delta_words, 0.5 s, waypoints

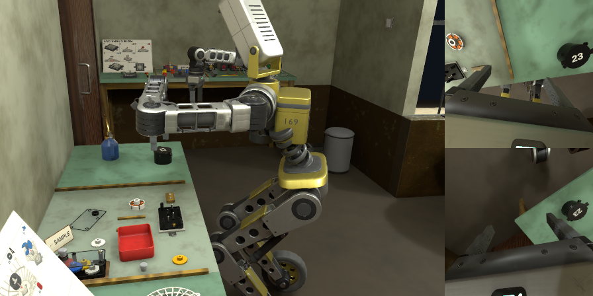R -106 416 1703, 0 100 0, -20 0 -98, 110. L -214 476 1329, 0 100 0, 20 0 98, 110. Base. Camera 627, 1 35 94, 100 -2 0

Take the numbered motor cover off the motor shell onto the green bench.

R right 1 L right 1 tipaway 0 B521499486
